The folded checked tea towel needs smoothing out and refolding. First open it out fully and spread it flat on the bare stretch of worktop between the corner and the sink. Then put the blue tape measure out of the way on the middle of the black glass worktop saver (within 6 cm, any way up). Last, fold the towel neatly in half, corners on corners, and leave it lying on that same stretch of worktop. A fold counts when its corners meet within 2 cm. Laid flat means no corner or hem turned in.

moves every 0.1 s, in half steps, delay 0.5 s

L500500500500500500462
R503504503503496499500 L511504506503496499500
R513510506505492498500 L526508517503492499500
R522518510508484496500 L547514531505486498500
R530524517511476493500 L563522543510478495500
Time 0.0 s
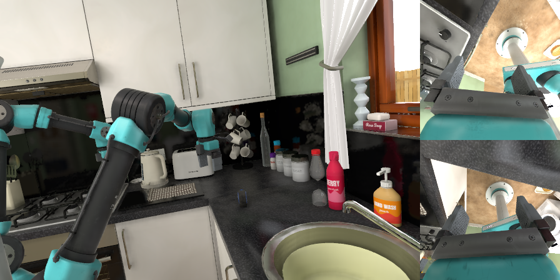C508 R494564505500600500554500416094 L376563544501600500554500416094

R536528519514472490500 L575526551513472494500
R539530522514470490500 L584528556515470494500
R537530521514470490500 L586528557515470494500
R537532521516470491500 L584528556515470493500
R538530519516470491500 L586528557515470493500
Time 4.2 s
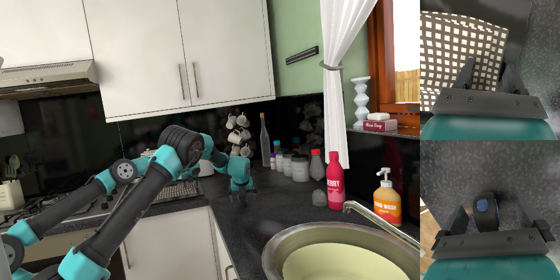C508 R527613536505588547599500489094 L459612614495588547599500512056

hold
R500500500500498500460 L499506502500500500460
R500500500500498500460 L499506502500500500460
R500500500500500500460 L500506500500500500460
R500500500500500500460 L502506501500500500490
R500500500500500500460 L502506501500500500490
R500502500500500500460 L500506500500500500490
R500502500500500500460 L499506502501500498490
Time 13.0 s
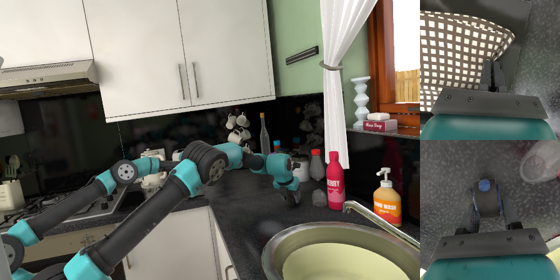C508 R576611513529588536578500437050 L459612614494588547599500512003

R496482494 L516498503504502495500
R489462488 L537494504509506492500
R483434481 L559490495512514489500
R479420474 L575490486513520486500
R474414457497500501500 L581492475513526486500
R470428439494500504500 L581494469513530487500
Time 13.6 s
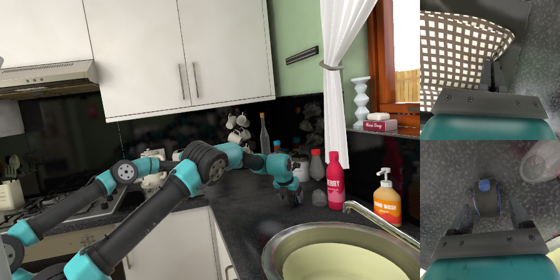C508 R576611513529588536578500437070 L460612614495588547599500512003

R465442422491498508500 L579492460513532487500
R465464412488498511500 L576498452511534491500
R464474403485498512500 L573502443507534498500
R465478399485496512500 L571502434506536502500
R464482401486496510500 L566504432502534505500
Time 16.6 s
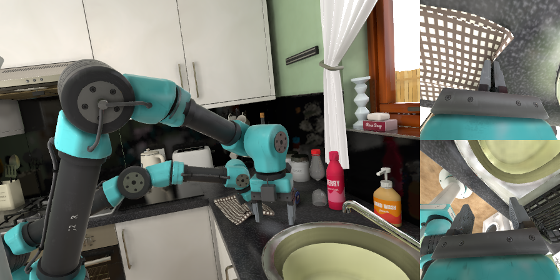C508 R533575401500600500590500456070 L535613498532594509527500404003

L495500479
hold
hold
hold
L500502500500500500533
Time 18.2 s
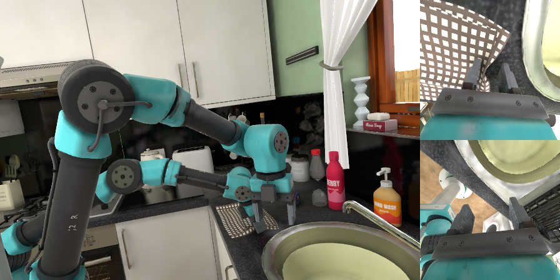C508 R533575401500600500590500456070 L532616471526596505520500402036

L496462501501500503500
L478450497498500512500
L460448495496500524500
L451456494495500528500
L448464493495500528500
L457476496496500524500
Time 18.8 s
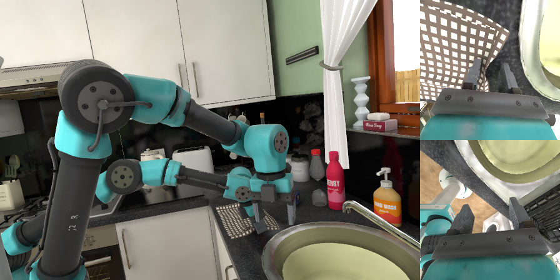C508 R533575401500600500590500456070 L532614470526596505520500402036

L473484497499500516500
L487494500499500508500
hold
hold
hold
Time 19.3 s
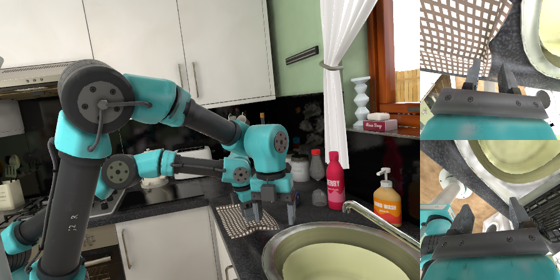C508 R533575401500600500590500456070 L522602468508600501520500402036

L489510509
L477522517500502500500
L467534527
L465546528
L471552522
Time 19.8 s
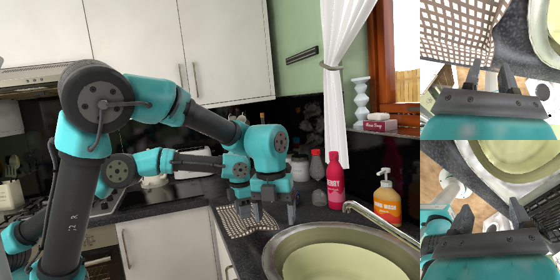C508 R533575401500600500590500456070 L519600468500600500520500402036

L483552511500502500500
L492544506
L497534503
L500518500
hold
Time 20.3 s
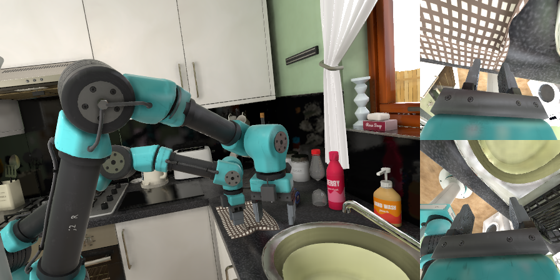C508 R533575401500600500590500456070 L512609473500600500519500402036

hold
hold
hold
L500502500
L500504500
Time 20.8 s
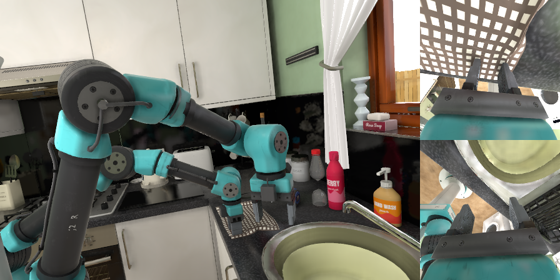C508 R533575401500600500590500456070 L510617474500600500518500402036

L500506500
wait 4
L500506500500500500490
L500506500500500500490
L500506500499500502490
L500506500499500502490
L500506500500500500490
L500506500500500500491
L499506502500500500492
L497506501500500500494
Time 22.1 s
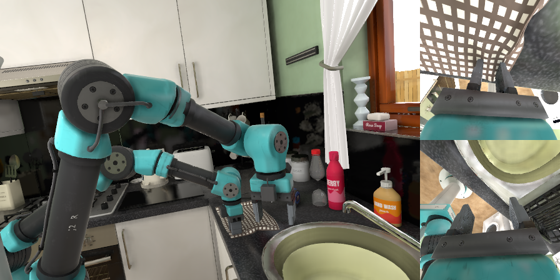C508 R533575401500600500590500456070 L510617474500600500518500402027

L498506499500498500494
L500506500500498500495
hold
hold
hold
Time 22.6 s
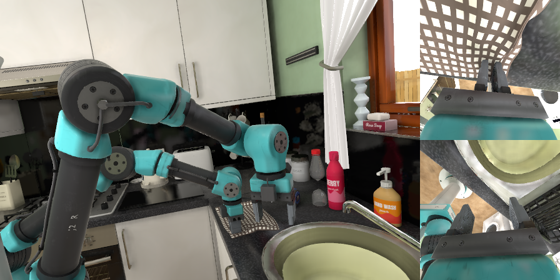C508 R533575401500600500590500456070 L510617474500600500518500402011

hold
R493506519500496500474 L499492504492500499500
R484514539500490500500 L499478508484500499500
R476522564500482500500 L498468518474498495500
R468528582500478500500 L497460527468498493500
R464530593500476500500 L496460537464498494500
R462532597500474500500 L496466543462498493500
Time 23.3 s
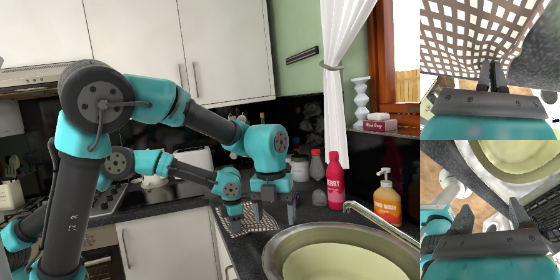C508 R533575401500600500590500456070 L510617474500600500519500402007

R464534598500474500500 L493472557464498494500
R464532598502474501500 L492474567468500493500
R462532597502474501500 L491482575479498493500
R462532597500474500500 L489488581487498494500
R462532599500474500500 L489494587494498494500
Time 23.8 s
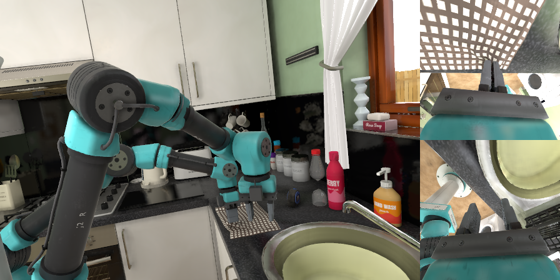C508 R525581419501600500596499472044 L509609480505597476519475405002

R465532596502476501500 L490498585498498495500
R466532594502476501500 L491498588502496494500
R469528583500478500500 L491498588506496494500
R476520564500482500500 L490502590515496494500
R483514543500488500500 L490504590519496494500
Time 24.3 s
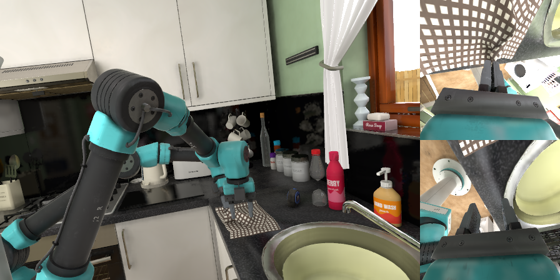C508 R515590446500600500600500496044 L507603498512588454517452414002

R491508520 L490504590524496491500
L490506592528496493500
R501498498502500501500 L490506590528496493500
L491508594529496491500
L492508592527496488500
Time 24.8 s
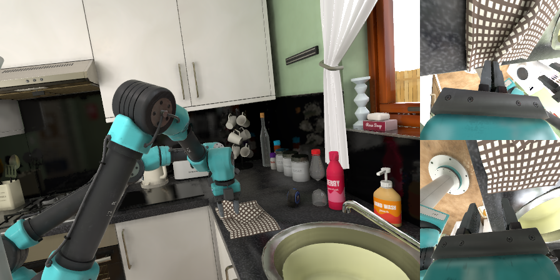C508 R506598469500600500599500517044 L503603523518589458517455412002

L492510590527496488500
L492512590527498488500
L491514588525498488500
L493514576521498488500
L494512566516500491500
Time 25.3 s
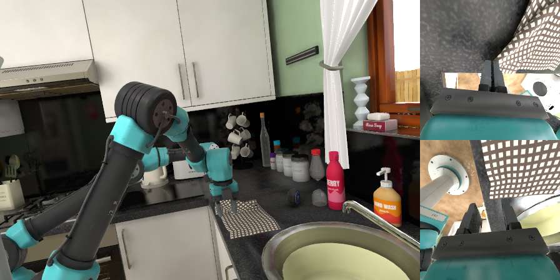C508 R504599471500600500598500520044 L500604548525595481518476405002

L496516560513500492500
L496516554511500491500
L495514545509500492500
L496512535506500494500
L500508519
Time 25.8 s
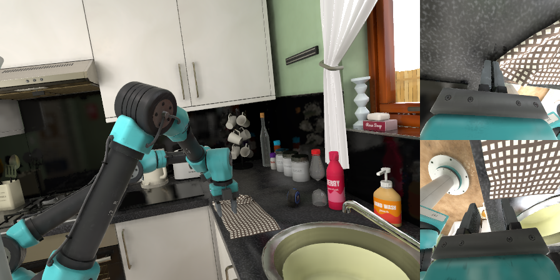C508 R504599471500600500598500520044 L497607571535593504519497402002

hold
hold
L500500500
R502502501
R505514504500502500500
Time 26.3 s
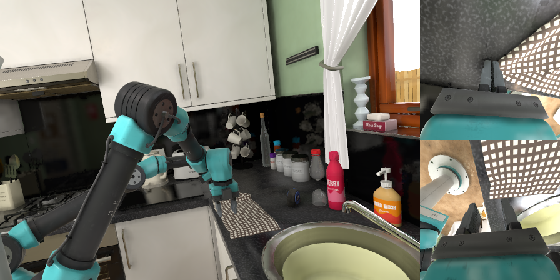C508 R504599471500600500598500520044 L496611584542590512519505402002

R508528507500504500500
R513544513500506500500
R514556513500508500500
R513558511500506500500
R508554507500504500500
R503542503
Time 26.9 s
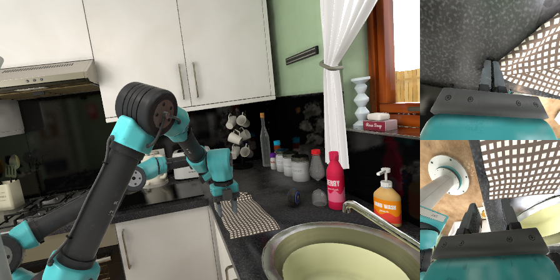C508 R505600472500600500598500519044 L496611585542590513519505402002

R502530501
R500516500
hold
hold
hold
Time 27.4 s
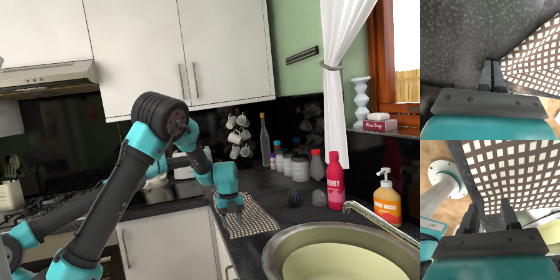C508 R508614474500600500599500514044 L496611585542590513519505402002

R500500500
R500502500
R500506500
R500506500
R500506500
hold
R500504500
